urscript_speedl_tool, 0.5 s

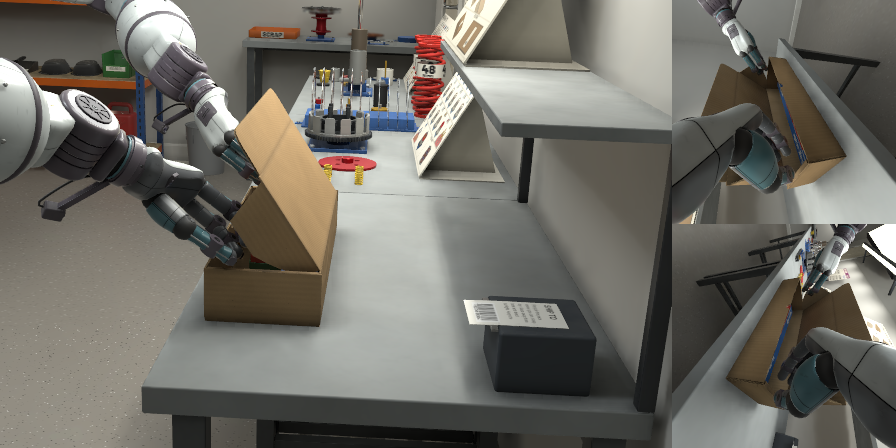R -126 381 1129, 74 65 -18, 24 0 97, 18, tips 21 39 153, 29 77 154, 6 77 154. L -107 375 1529, 77 64 9, -12 0 99, 18, tips 22 -39 153, 31 -77 155, 7 -77 154. Base. Camera 1221, 1 29 96, 100 -4 0

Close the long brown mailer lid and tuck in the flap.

speedl(in_tool([-0.011, -0.084, -0.063, 0.05, 0.19, -0.02]), a=5) # right
rq_move(186) # right
set_thumb([0.000, -0.012, 0.002]) # right
set_index([0.000, 0.010, 0.001]) # right
set_middle([0.000, 0.011, 0.002]) # right
speedl(in_tool([-0.008, 0.066, -0.060, -0.04, 0.20, 0.01]), a=5) # left
rq_move(191) # left
set_thumb([0.000, 0.009, 0.002]) # left
set_index([-0.001, -0.010, 0.000]) # left
set_middle([0.000, -0.011, 0.000]) # left
set_base([0.000, 0.000, 0.000])
